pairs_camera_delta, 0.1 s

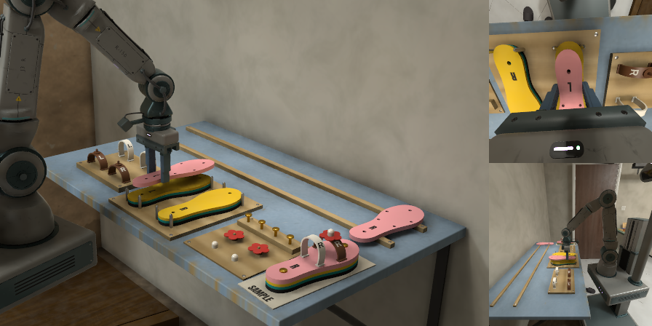R -211 27 1686, -3 93 37, -69 -28 67, 44. Base. Camera 719, 3 -93 -37

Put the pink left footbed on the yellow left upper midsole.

position x=-8 y=+6 z=-5 rotation rx=-0.1 ry=-0.1 rz=+0.1 grip=-3
